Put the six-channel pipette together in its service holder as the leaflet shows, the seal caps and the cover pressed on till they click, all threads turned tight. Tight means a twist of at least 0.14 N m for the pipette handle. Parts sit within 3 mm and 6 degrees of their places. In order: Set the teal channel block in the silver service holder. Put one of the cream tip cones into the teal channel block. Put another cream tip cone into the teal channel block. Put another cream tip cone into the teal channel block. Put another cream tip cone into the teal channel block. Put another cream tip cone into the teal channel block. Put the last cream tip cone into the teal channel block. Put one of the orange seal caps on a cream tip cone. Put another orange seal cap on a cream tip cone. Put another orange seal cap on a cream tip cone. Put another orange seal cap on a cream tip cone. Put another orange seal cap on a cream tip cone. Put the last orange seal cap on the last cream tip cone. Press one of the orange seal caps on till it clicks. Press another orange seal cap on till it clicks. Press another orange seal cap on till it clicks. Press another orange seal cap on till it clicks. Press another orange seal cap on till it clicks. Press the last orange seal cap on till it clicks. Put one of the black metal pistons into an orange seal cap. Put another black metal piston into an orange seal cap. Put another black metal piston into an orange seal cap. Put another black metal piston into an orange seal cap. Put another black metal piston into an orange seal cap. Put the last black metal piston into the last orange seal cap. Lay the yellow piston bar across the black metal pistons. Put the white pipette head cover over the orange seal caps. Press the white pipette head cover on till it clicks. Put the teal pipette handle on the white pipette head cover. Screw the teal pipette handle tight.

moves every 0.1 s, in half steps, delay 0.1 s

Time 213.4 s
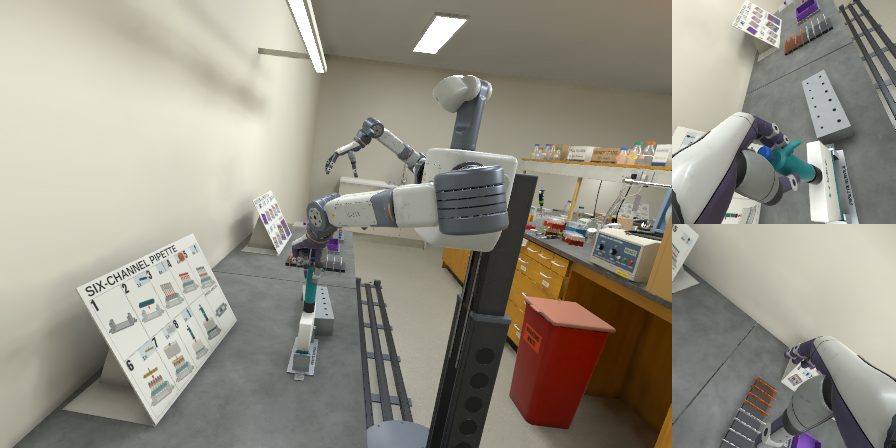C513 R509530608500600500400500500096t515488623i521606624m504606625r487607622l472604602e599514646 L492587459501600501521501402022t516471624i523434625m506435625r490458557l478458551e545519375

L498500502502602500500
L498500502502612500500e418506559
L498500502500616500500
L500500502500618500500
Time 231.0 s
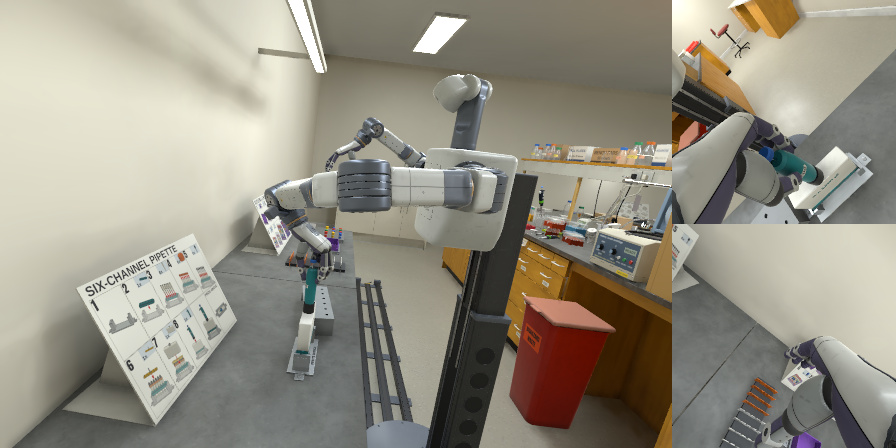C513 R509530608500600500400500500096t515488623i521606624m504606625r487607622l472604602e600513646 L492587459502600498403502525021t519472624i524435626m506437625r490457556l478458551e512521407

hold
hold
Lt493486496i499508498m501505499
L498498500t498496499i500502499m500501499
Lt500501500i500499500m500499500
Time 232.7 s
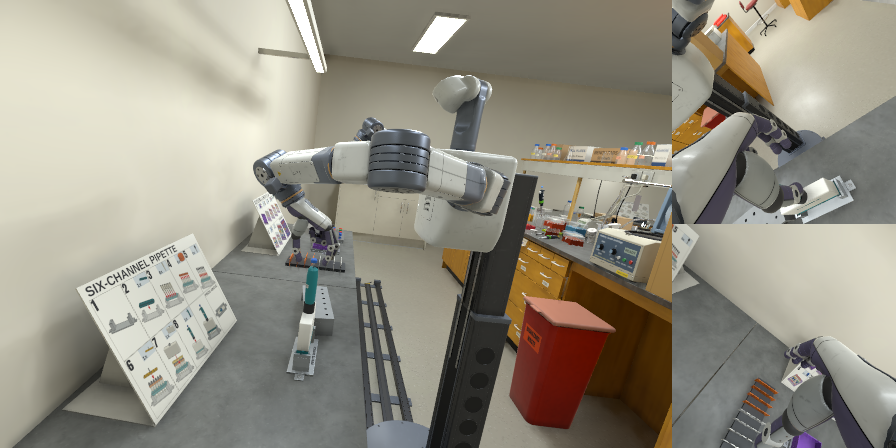C513 R509529608500600500400500500096t515488623i521606624m504606625r487607622l472604602e599514646 L491569435502600499400502496046t515483624i524422626m506422625r490460565l478461560e527508390

L494506398500464500500e550512452
L495504416500472500500e539508465
L497504440498480500500
L499504468498490500500
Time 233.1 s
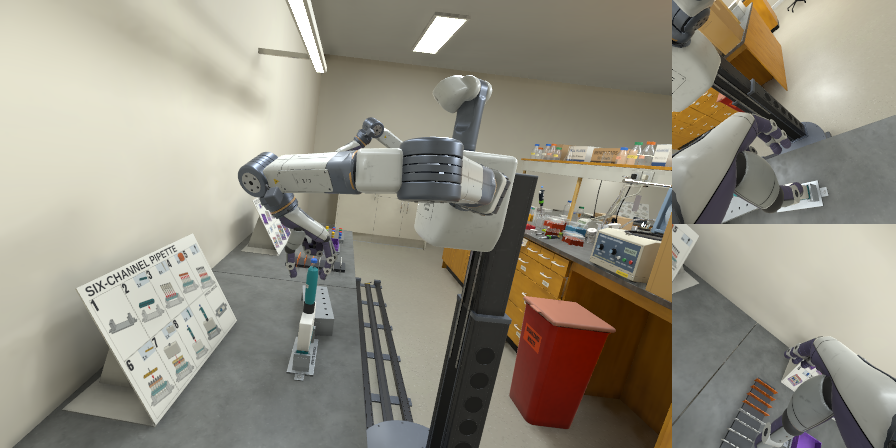C513 R509530608500600500400500500096t515488623i521606624m504606625r487607622l472604602e600514646 L491570419502600500403502478046t515483624i524422626m506422625r490460566l479461560e534509383

L499502490
hold
hold
hold
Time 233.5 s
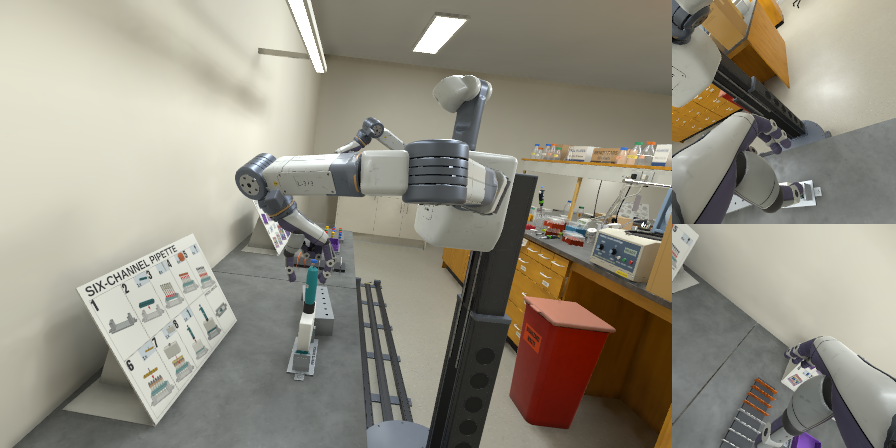C513 R509530608500600500400500500096t515488623i521606624m504606625r487607622l472604602e600514646 L491570417502600499403502475046t515483624i524422626m506422625r490460566l479461560e536510382

L502498520500504500500t500498500i500501500
L502498546500508500500t500491499i500505499m500504499r500500499l500500499
L502496576500512500500t500498500i500502500m501501500r499500500l501500500
L504494596500514500500t501491499i500505499m500505499r500500499l501500499e461490535
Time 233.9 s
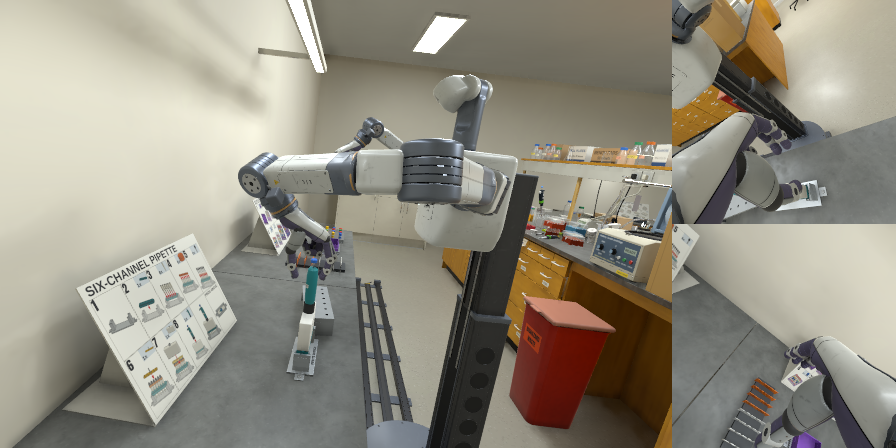C513 R509529608500600500400500500096t515488623i521606624m504606625r487607622l472604602e600514646 L491570422502600499402502478039t515479624i524425625m506424625r490460565l478461559e534510383

L507494608502516502500t500501501i500501501m500502501r500500501l500500501e457486542
L507494610502518502500t500495500i500503500m500503500r500500499l500500499e452488550
L507496608502518502500t499504501i500499501m500500501r500500501l500500501e448494556
L506502602500516500500t500503500i500499500e450498558
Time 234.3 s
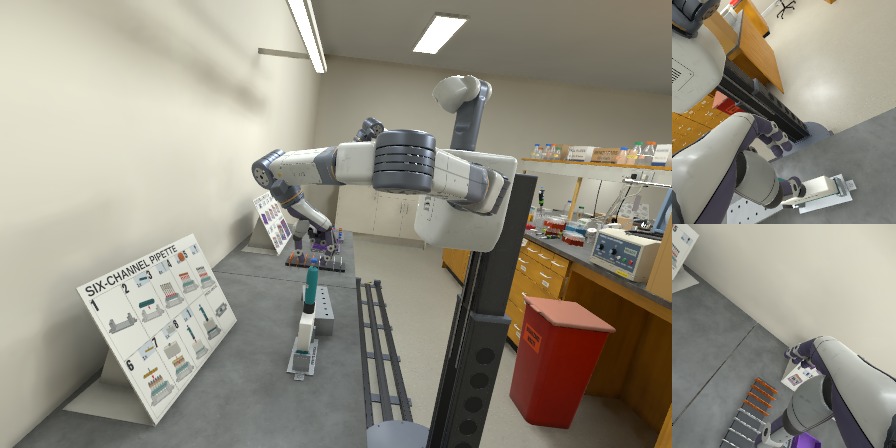C513 R509530608500600500400500500096t515488623i521606624m504606625r487607622l472604602e599514646 L492569444501600499401501490033t515476624i524428625m506427625r490460565l479461559e525508391

L504518580502512500500t500504500i500499500e460506549
L502534556502508500500e471514536
L500540528502504502500l500500499e483518519
L501536508e493512509
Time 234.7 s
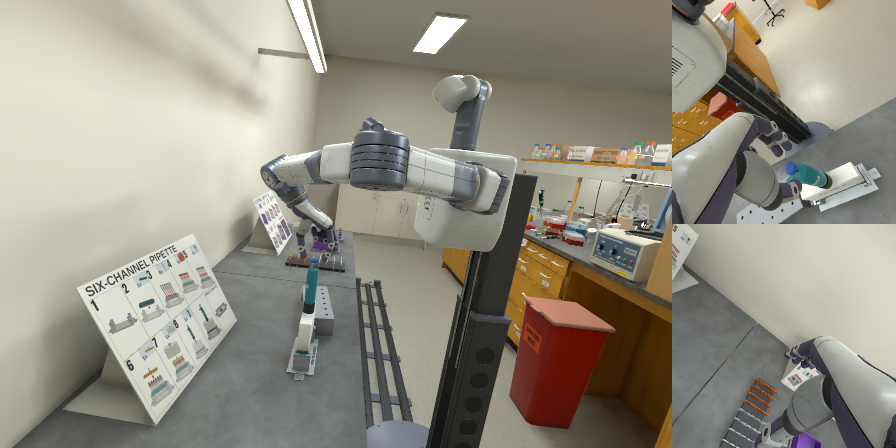C513 R509530608500600500400500500096t515488623i521606624m504606625r487607622l472604602e600514646 L492573459501600499400501498038t515480624i524427626m506426626r490460566l479461560e517509401

L500524498e498506502
L500508498500500500500e500502500
Le500500500
hold
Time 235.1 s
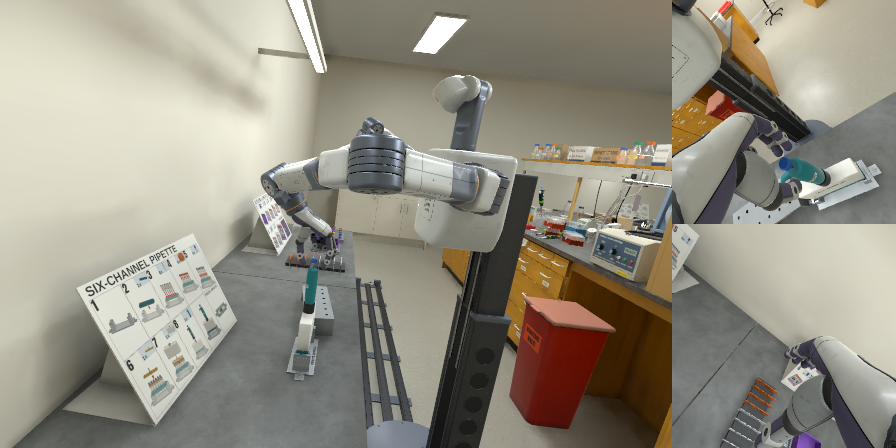C513 R509530608500600500400500500096t515488623i521606624m504606625r487607622l472604602e599514646 L492577459500600500400500498038t515480624i524427626m506426626r490460566l478461559e516510402

hold
L500520500
L500540498
L500550498
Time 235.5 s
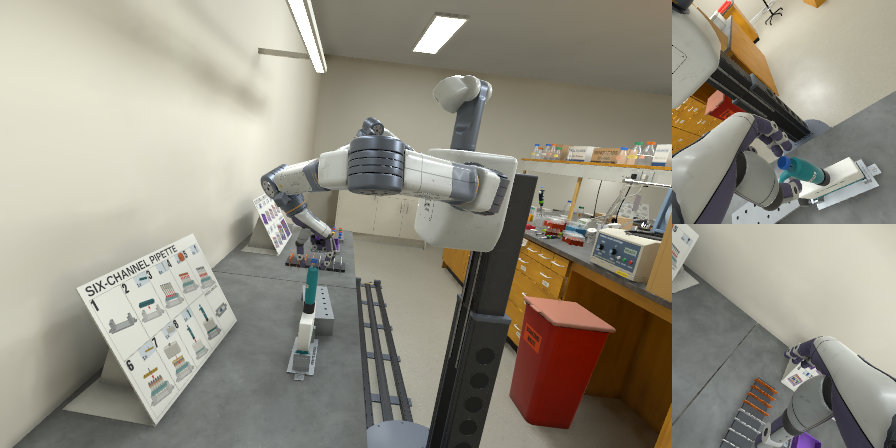C513 R509530608500600500400500500096t515488623i521606624m504606625r487607622l472604602e599514646 L492581459500600500400500498038t515480624i524427626m506426626r490460566l478461559e515512403

L500546500t500495500i500506500m500506500
L500530502
L500514500i500506500m500506500
L500504500t500496500i500506500m500506500
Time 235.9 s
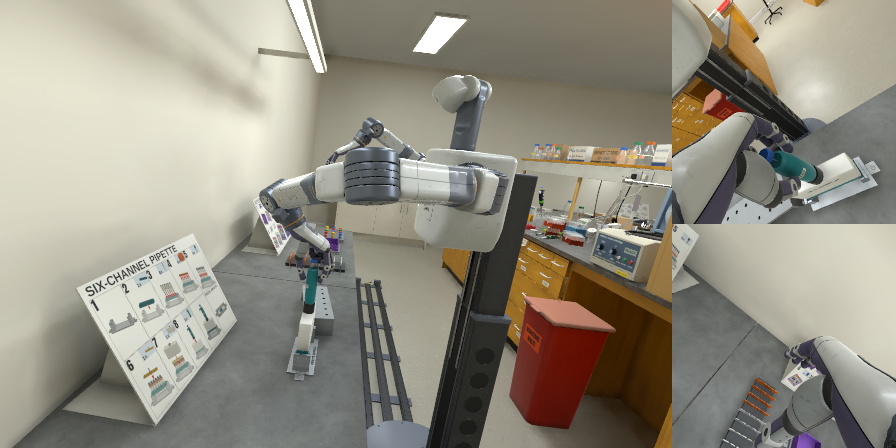C513 R509530608500600500400500500096t515488623i521606624m504606625r487607622l472604602e599514646 L492587459500600500400500498028t515475624i524432626m506432626r490460566l478461559e515516403

Li500506500m500506500
Lt500501500i500501500m500506500
Lt500493498i499504498m500503498r500500499
Lt501483496i499507498m500505497r500500497l501499498
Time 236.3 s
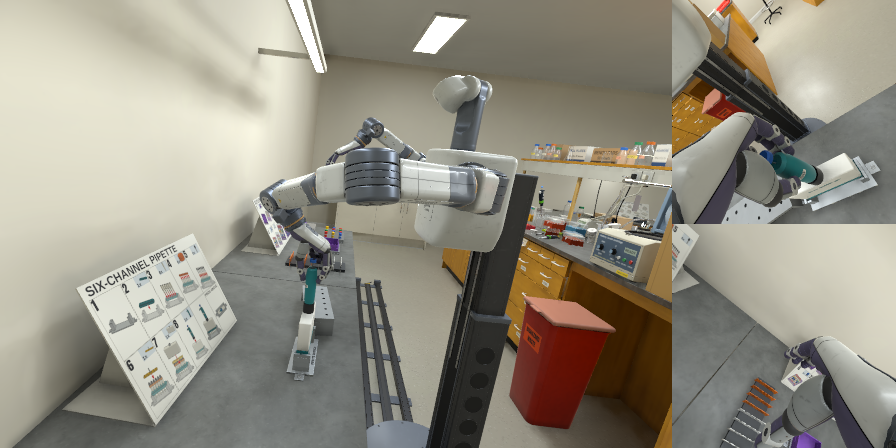C513 R509530608500600500400500500096t515488623i521606624m504606625r487607622l472604602e599514646 L492587459500600500400500498025t515476625i524436626m506437626r490460566l478461559e515516403

Li499507498
Lm500506497r500500497l501500497
L500500500502496500500i499508498m500508497r500500497l500500498
L500500500502486500500r500500497l500500498
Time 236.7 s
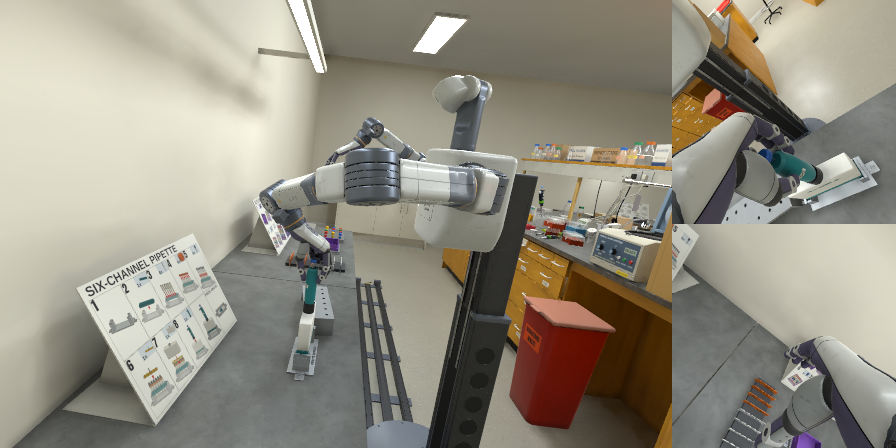C513 R509530608500600500400500500096t515488623i521606624m504606625r487607622l472604602e599514646 L492587459500600500400500498022t515473624i524436626m506436625r490460563l479460556e515516403

L500500500500472500500r500500497l500500498
L500500500500458500500e516498477
L500500500500444500500t504483495i498509497m499509496r500499497l500499498
L500500500500430502500t506481494i498509497m499510496l500499498
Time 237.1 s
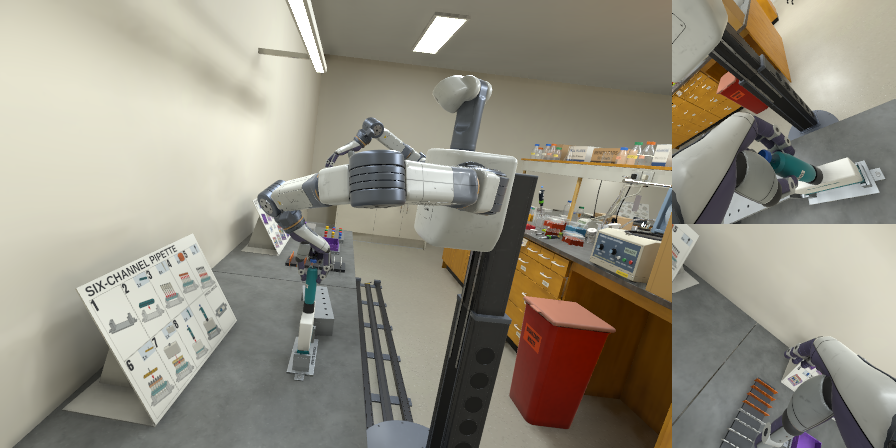C513 R509530608500600500400500500096t515488623i521606624m504606625r487607622l472604602e599514646 L492587459500600500403500476022t511473624i524437625m507435626r490460559l479460554e517516400

L502500500500416502500t509479494i498510497m499512495l500499498e548498444
Re498502500 L500500498500404500500t511479494r499499498l500499498
L500498498500398500500t513479494
L500498500500394500500r500499499
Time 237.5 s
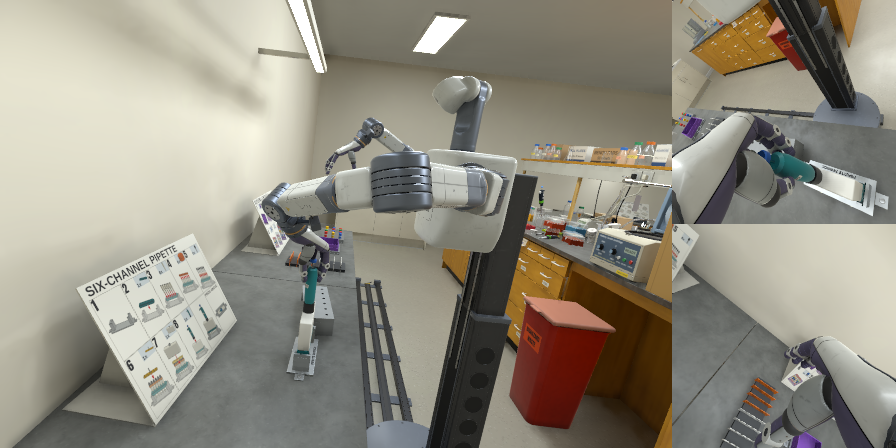C513 R509530608500600500400500500096t515488623i521606624m504606625r487607622l472604602e599514646 L492587459500600499433500426020t508472624i525438625m506436625r490459557l478459551e525516390

L500500498502394502500
L500500498502394502500i497512496m500510496r500498499e570486450
L502500498500402500500
L502500500500416500500
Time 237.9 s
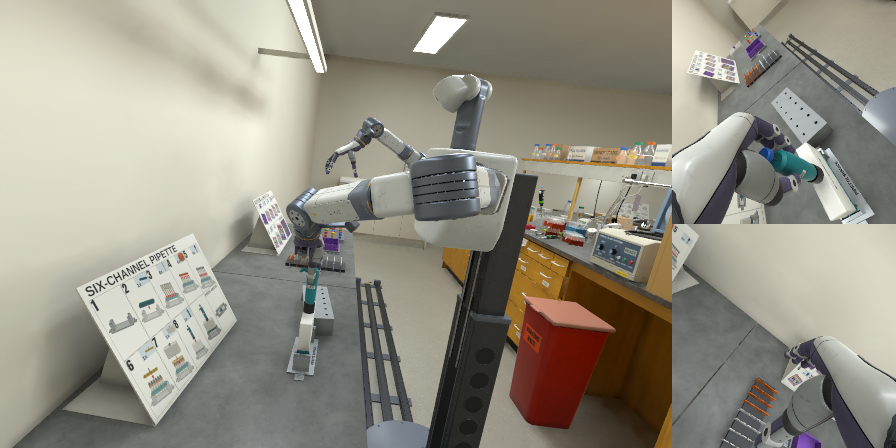C513 R509530608500600500400500500096t515488623i521606624m504606625r487607622l472604602e600513646 L492587459500600499508499400021t517472624i524435626m506437625r490457556l478458551e542513377

L502500500500426502500
L502500500500432502500e529496486
L502500502500434500500t503479494e521514488
L502500502500432498500e517538489
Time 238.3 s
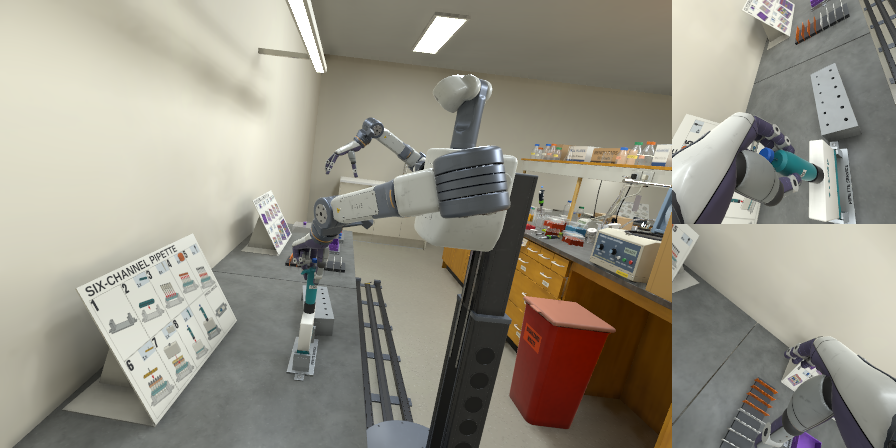C513 R509530608500600500400500500096t515488623i521606624m504606625r487607622l472604602e600513646 L493587459500600500549500413021t517473624i524435626m506437625r490457555l478458551e547511374

L500500500500428500500e511550491
Re500498500 L498502500500420500500e502562498
L498500500500410500500e483562509
L498500500500400500500
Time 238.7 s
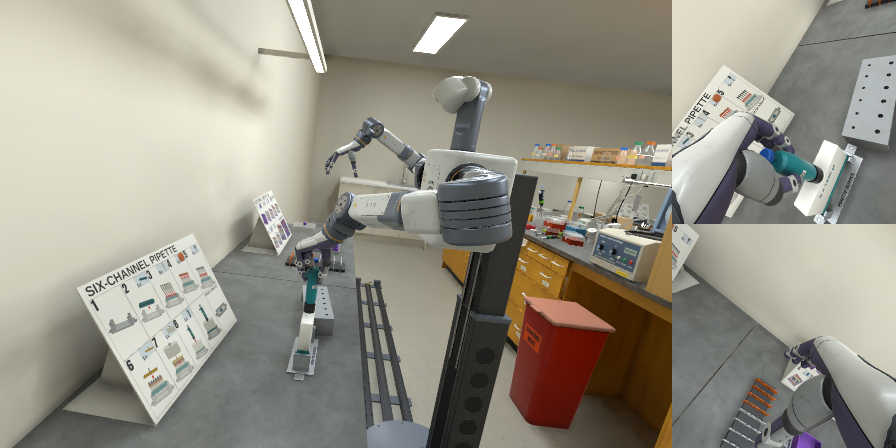C513 R509529608500600500400500500096t515488623i521606624m504606625r487607622l472604602e599514646 L493587459501600500586499449021t517473624i524436626m506437625r490457555l478458551e550521373

L498500502500400502500t502483495i498510497m500507498
L498498502498430502500t501493498i499504499m500503499
L498494502498470500500t500501500i500499500m500499500
L500480500498498498500t501503500i500497500m500497499
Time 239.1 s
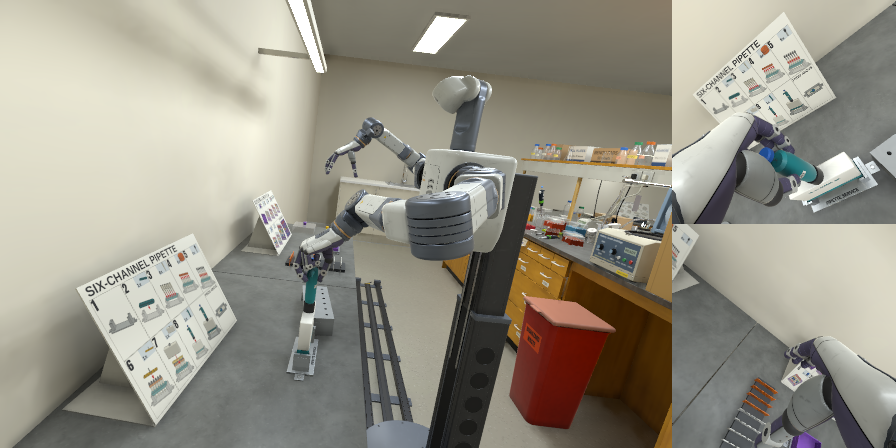C513 R509530608500600500400500500096t515488623i521606624m504606625r487607622l472604602e599514646 L492587459499600500600501502023t516474624i524435626m506436626r490457555l478458551e540529378

L502462498500516500500t501505500i500495500m500496499
L502454498500550500500t500504500i500494500m500494500r500501502l500501501
Re500502500 L502458500498584498500t499502500i500497500r500502506l501502505e561442463
Re498502500 L500470498498596498500t499500500r500502504l500501504e556432469
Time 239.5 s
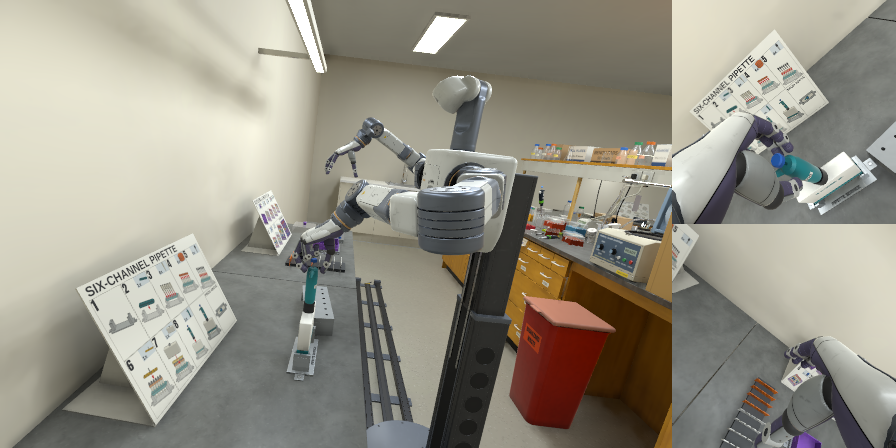C513 R509530608500600500400500500096t515488623i521606624m504606625r487607622l472604602e599514646 L493580459500600500598500480034t516478624i524429626m506430625r490458557l478459552e543525376

L498484498500592500500t499499500r500503504l500501503e542444479
L498496498502586500500r500502504l500500502e525476490
Re502498500 L498500500502582500500
L498500500502578500500l501500502
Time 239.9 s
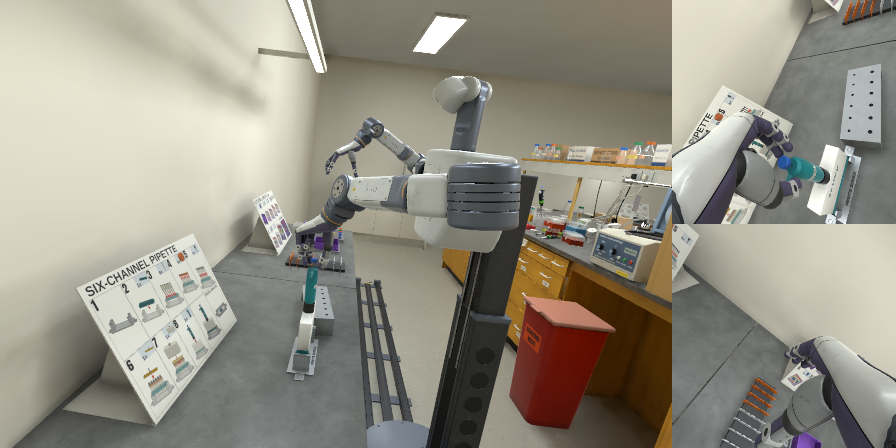C513 R509530608500600500400500500096t515488623i521606624m504606625r487607622l472604602e599515646 L493577459500600499567499426034t515478624i524429626m506429625r490461563l478460556e551515372

L498498500502578500500r500500502
L500502500502584500500l500500502
L500500500500592500500r500499501l500500502
L500500500500598500500r500499501
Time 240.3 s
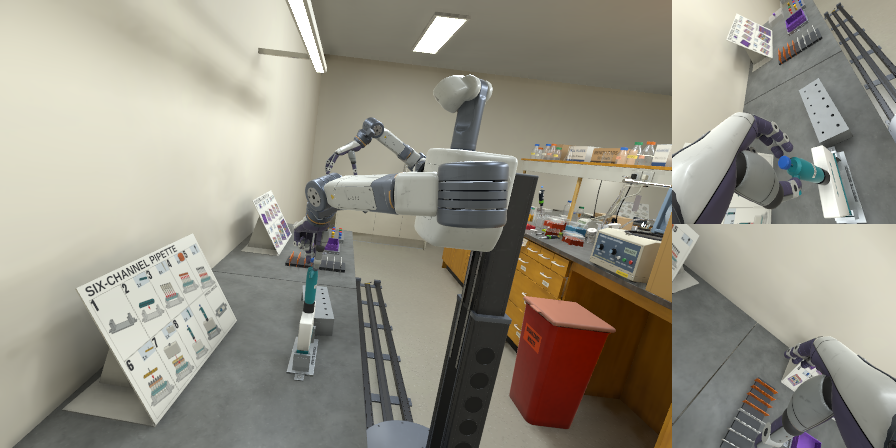C513 R509530608500600500400500500096t515488623i521606624m504606625r487607622l472604602e599514646 L493577459500600500518500402034t515478624i524429626m506429625r490461565l478460558e548515374

L500500502500606500500
L500500502500612500500e418506559
L500500502500612500500
L500500500500612500500e421500570
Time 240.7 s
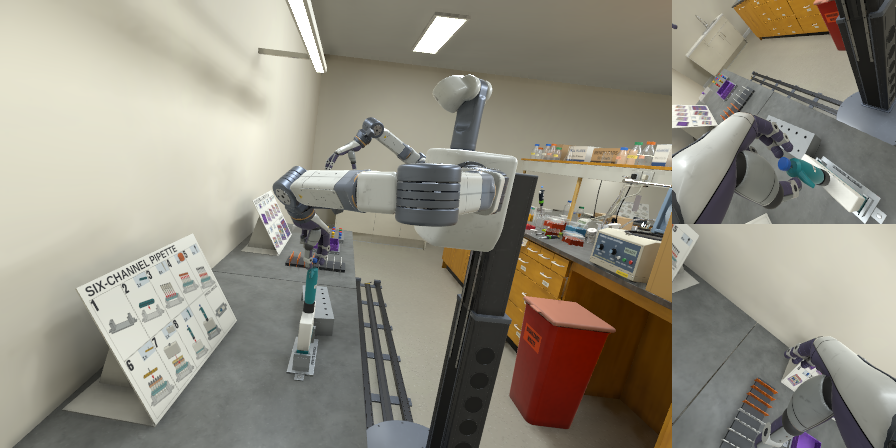C513 R509530608500600500400500500096t515488623i521606624m504606625r487607622l472604602e599514646 L493577459499600500446500416034t515478624i524429626m506429625r490460566l478460559e535518382

L500502500500612500500
L498508500498614500500e436498573
L500520500498614500500e443500571
L498536500498592500500t500495500i499507500m500505500e458506556
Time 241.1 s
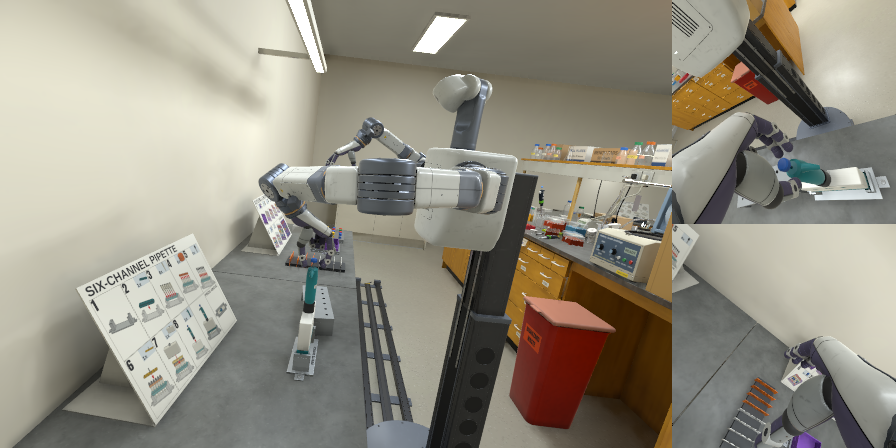C513 R509530608500600500400500500096t515488623i521606624m504606625r487607622l472604602e599514646 L493578459500600501402500478034t515478624i524429626m506429625r490460566l478460559e521518395

L498550500498548500500e478516532
L500550498t500495500i500507500m500505500
L502530496t499498500i500502500m500505500
L500512498t500500499i500502499m500505500
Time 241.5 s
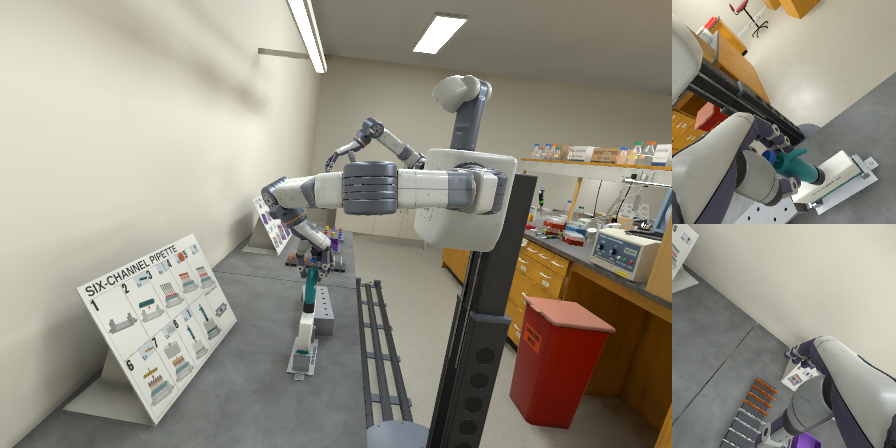C513 R509530608500600500400500500096t515488623i521606624m504606625r487607622l472604602e599514646 L493586459501600500400501510025t515475625i524435626m506434626r490460566l478460559e515521403

Lt500494499i499505499m500502499
Lt502485497i499508498m500504498r500500498l500500498
Lt502477494i499511497m500508496r500500497
Lt502477493i498512496m500510496r500500497l501500497
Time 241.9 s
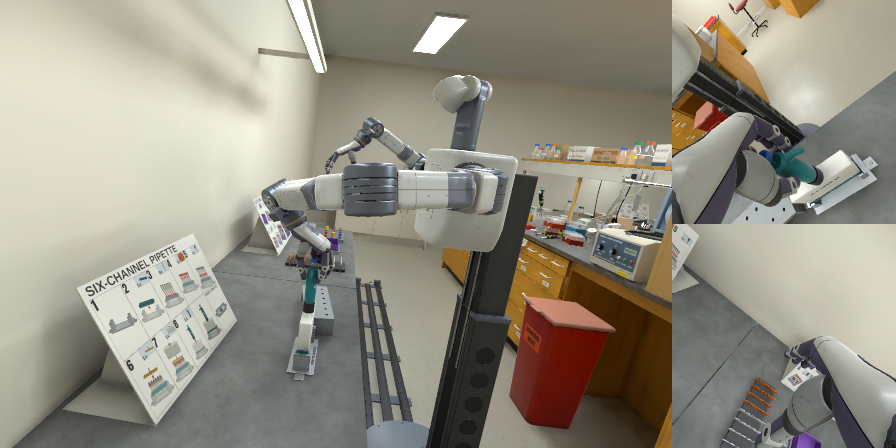C513 R509530608500600500400500500096t515488623i521606624m504606625r487607622l472604602e599514646 L493587459501600500400500510023t515473625i524436626m506435625r490460565l478460558e515521403

L500502500500492502500i498513496r500500497
L500502500500456502500t502479493i498512496r500500497l501499498
L500502500500414500500t502480494r500500497l500500498e534502451
Re502498500 L500502498500390500500i497511497r500500497l500500498
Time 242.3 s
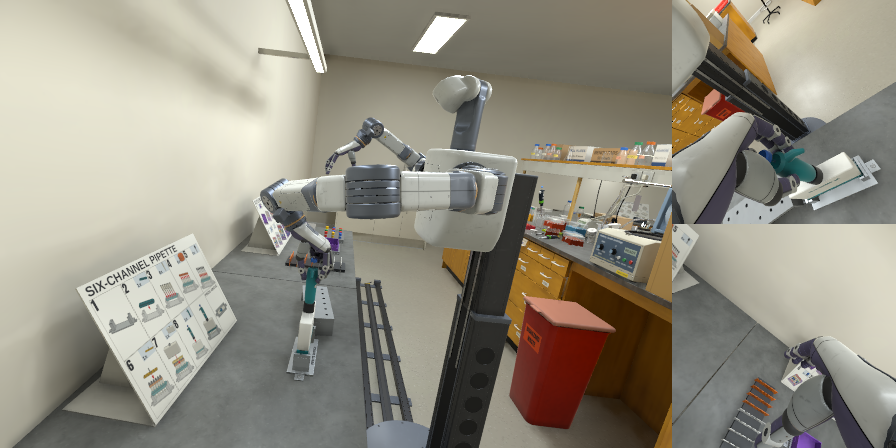C513 R509530608500600500400500500096t515488623i521606624m504606625r487607622l472604602e599514646 L492587459500600500400500491022t515473624i525437626m506435625r490460561l479460555e516522401

L500502498500384500500t502481495m499509497l500500498
L500502498500382500500r500499497l500499498
L500502500502384500500
L500502498500384500500e585494429
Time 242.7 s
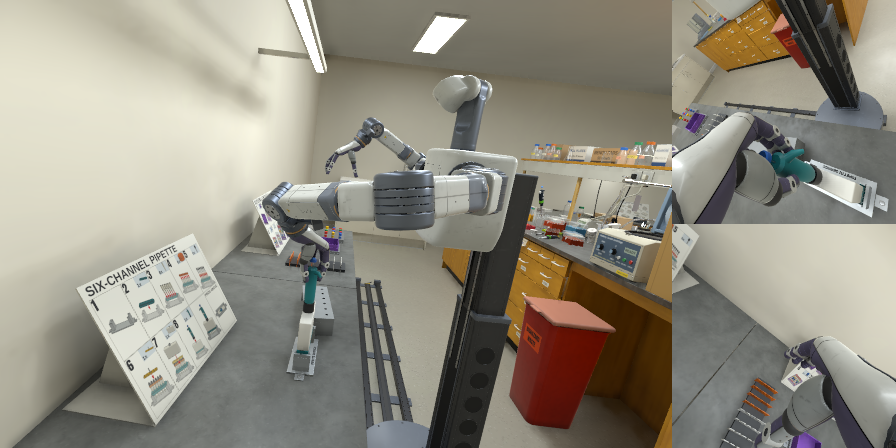C513 R509530608500600500400500500096t515488623i521606624m504606625r487607622l472604602e599514646 L493587459500600499436500423022t514473624i524437626m506435625r490459558l479459553e527522388

L500502498500384502500t504481495i499510497r499499499l500499498
L500502498500394502500
L500502498502402502500
L500502498502410500500r500498499e546484472
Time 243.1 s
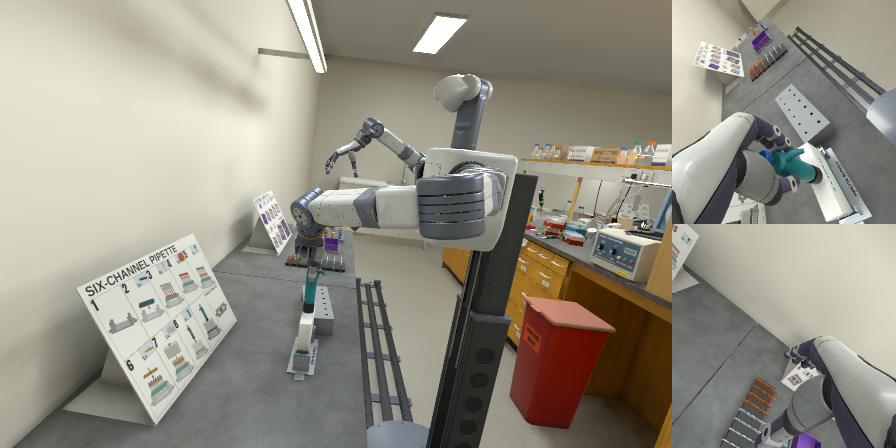C513 R509530608500600500400500500096t515488623i521606624m504606625r487607622l472604602e600514646 L493587459500600499506499400022t515473624i525437626m506435625r490459556l478458551e542521377

L500502498502416500500
L500502498500424500500
Re502500500 L500502500500424500500e517522493
L500502500500420500500e512544495
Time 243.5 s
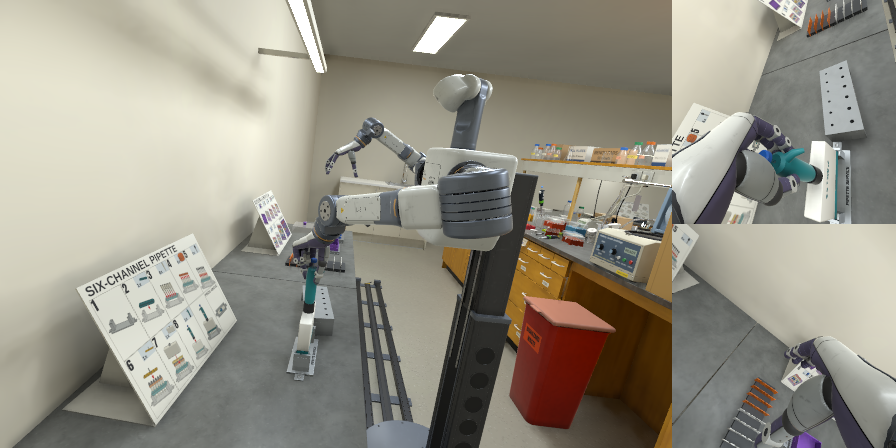C513 R509530608500600500400500500096t515488623i521606624m504606625r487607622l472604602e600513646 L493587459500600499559499419022t515473625i525437626m506435625r490457556l478458551e550518373

L502502498500416500500e500560504
L500502498500406502500
L498502498500396502500
L498500498500412502500t501491498i499505499m500504499
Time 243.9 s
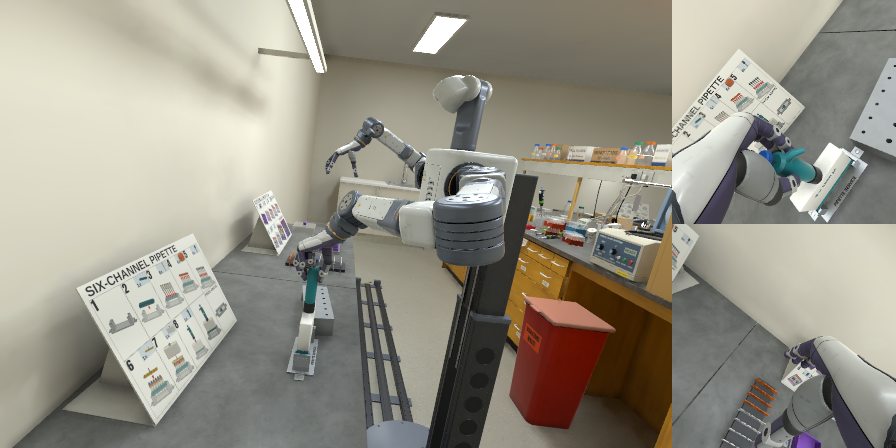C513 R509530608500600500400500500096t515488623i521606624m504606625r487607622l472604602e600513646 L493587459500600500594500467022t516473625i525437626m506435625r490457556l478458551e549528373

L498498500500452500500t499500500i500501500m500500501
L500488498498488500500t500502500i500498500m500498500
L502470498498508500500t500504500i500496500m500496500
L502458498500532500500t500505499i500491499m500494499r500501502l500501501
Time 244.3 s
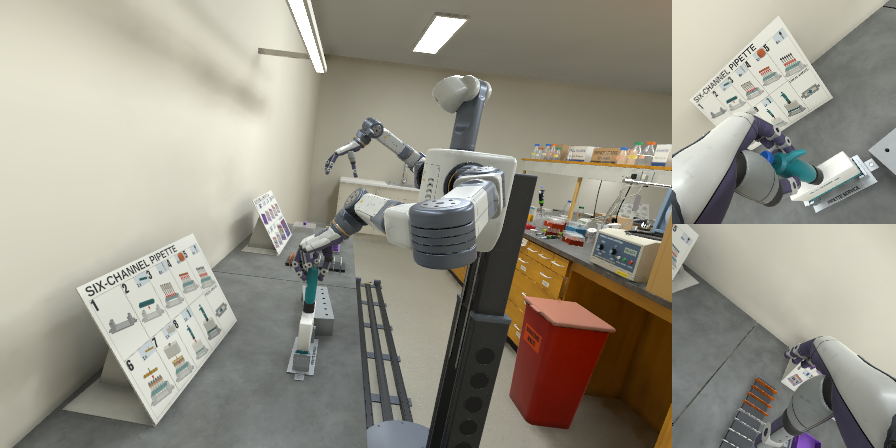C513 R508530608500600500400500500096t515488623i521606624m504606625r487607622l472604602e600513646 L492585459500600500600500495026t515475625i525435626m506434626r490457556l478458551e542531378

L502456500500564500500t500503500i499493499m500496500r500504503l501502505e548460468
L500464500500586500500t500500499i499497500r500501505l500501504e555456465
L498476500502590500500t500499500i499500500r500501503l501502504
L498490500502588500500t500499500r500499505l501501504
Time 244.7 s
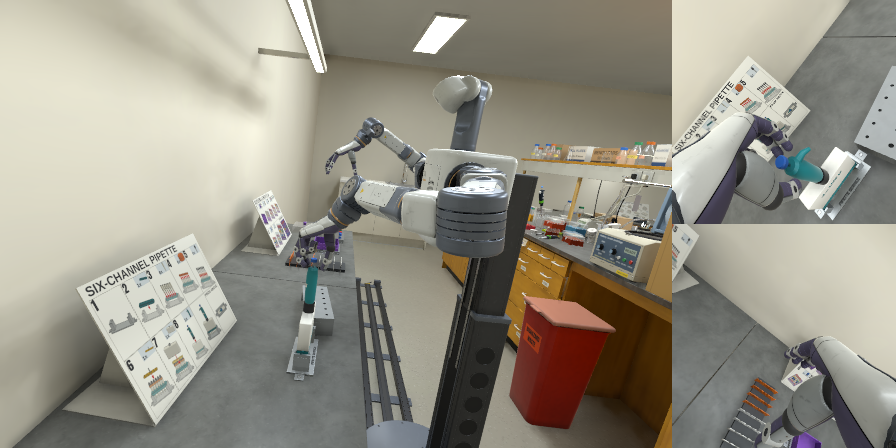C513 R509530608500600500400500500096t515488623i521606624m504606625r487607622l472604602e600514646 L493577459500600499588499452035t515478624i524428626m506429626r490459560l478460555e549525373

L498498500502586500500i500501500l501501504
L498500500500586500500t500499500r500499503
L498498500500586500500r500500502
L500500500500592500500
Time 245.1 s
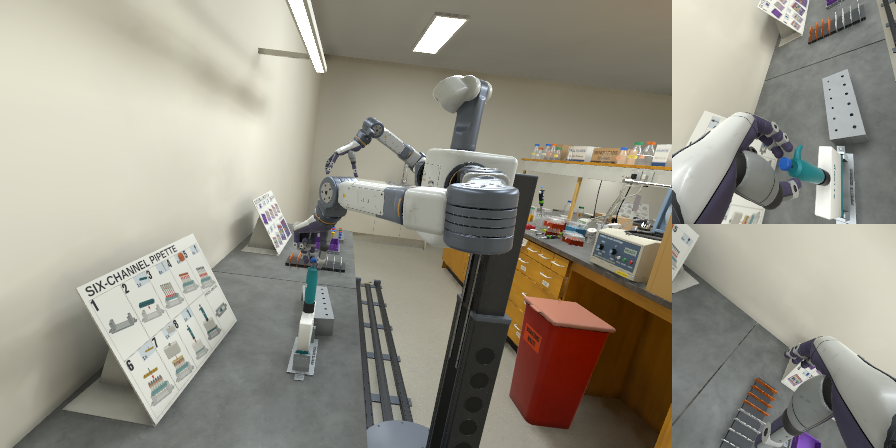C513 R509530608500600500400500500096t515488623i521606624m504606625r487607622l472604602e600513646 L493577459500600499539499408033t515477624i524429626m506429626r490459565l479461559e550523372

L500500500502600500500r500501501
L500502500502606500500r500501501
L500500502500610500500e426510548
L500500502500612500500
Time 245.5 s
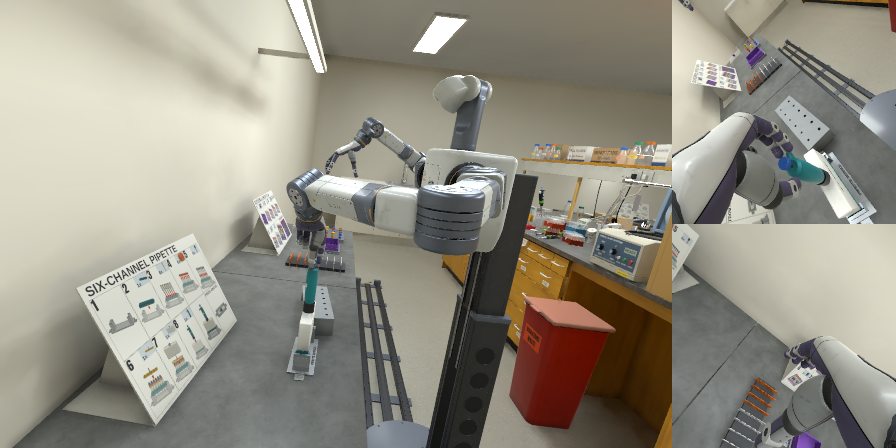C513 R509530608500600500400500500096t515488623i521606624m504606625r487607622l472604602e600513646 L493577459500600500478500402033t515477624i524429626m506429626r490460566l479461559e542525377

L500500502500610500500
L500502502500610500500e421494570
L500502500498610500500
L500508498498612500500e435488571
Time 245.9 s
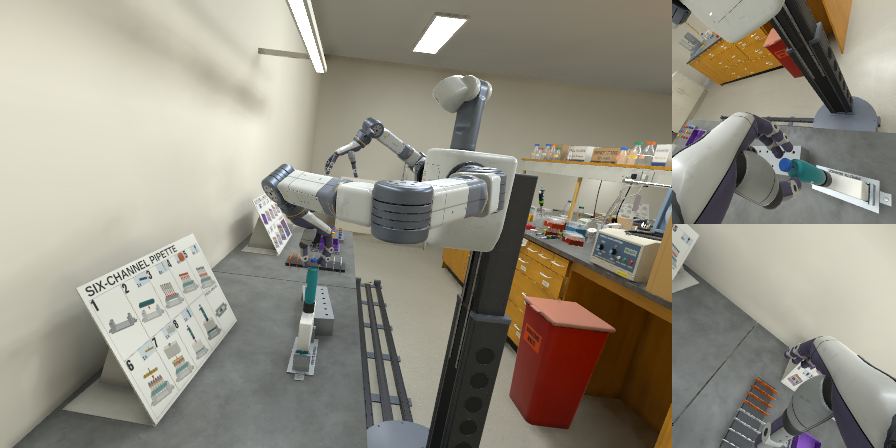C513 R509530608500600500400500500096t515488623i521606624m504606625r487607622l472604602e600513646 L493577459500600501416500445033t515477624i524429626m506429626r490460566l479461559e527526389

L500520500498612500500i500503500m501502500e445474567
L500536500498584500500t500496500i500506500m501506500e462472549
L500552500498544500500i500506500e478496532
Re500500500 L500548498t500496500i500507499m500506499e493512513
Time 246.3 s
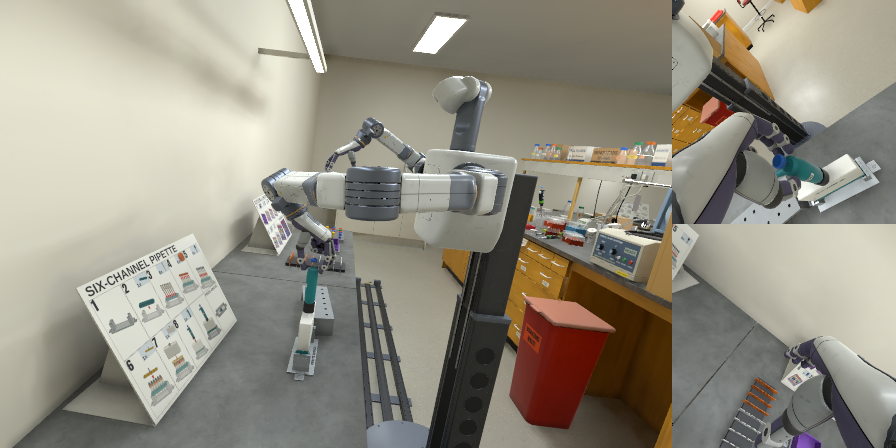C513 R509530608500600500400500500096t515488623i521606624m504606625r487607622l472604602e600514646 L493582459500600501400500508027t515475624i524433626m507433626r490460566l479461559e516522401

L500530498t500496500i500502499m500506499
L500512498t500499500m500501500
Lt501492498i499504499m499502499r500500499
Lt502485496i498507498m499505497r500500497l500500498
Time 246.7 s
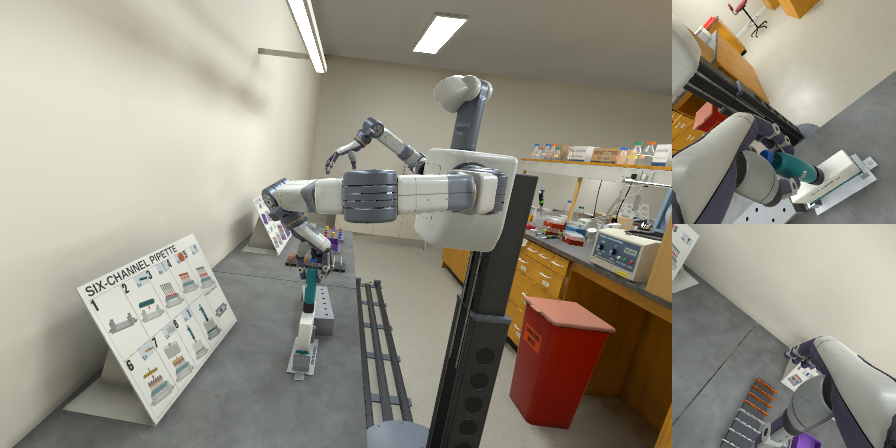C513 R509530608500600500400500500096t515488623i521606624m504606625r487607622l472604602e600514646 L493587459500600500401500510025t514475625i524435625m507436626r490460566l479461559e515524403

Lt502482495i498509498m499508497l501500497
Lm500508497r500500497
L500502500500490502500i499510498r500500497l501499497
L500502500500450502500r500500497
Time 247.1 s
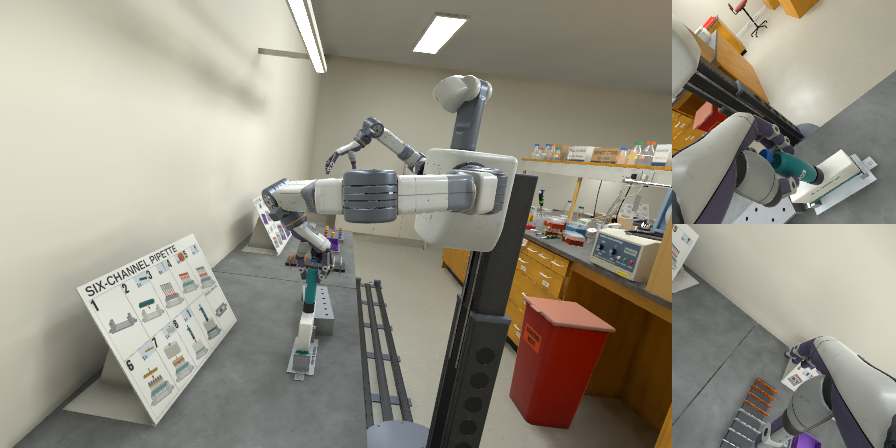C513 R509530608500600500400500500096t515488623i521606624m504606625r487607622l472604602e600514646 L493587459500600500400500509022t514473624i524436625m506436625r490460562l480461556e515524403

L500502498500410500500r500500497l500500498e538508449
L500502498500388500500r500500497l500500498
L500502498500382500500e566500424
L500502498502382500500
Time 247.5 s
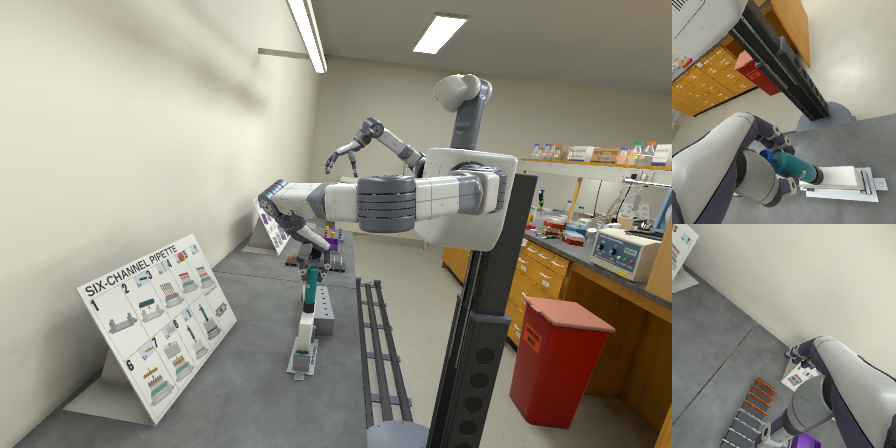C513 R509530608500600500400500500096t515488623i521606624m504606625r487607622l472604602e600513646 L493587459500600499413499451022t514473624i524436626m506436625r491460559l479461553e521525395

L498502498502382500500t504483495r499499498l500499499
L500502498500382500500e585492431
L500502498500384500500
L500502498500394502500i498509497r500499499l500499499
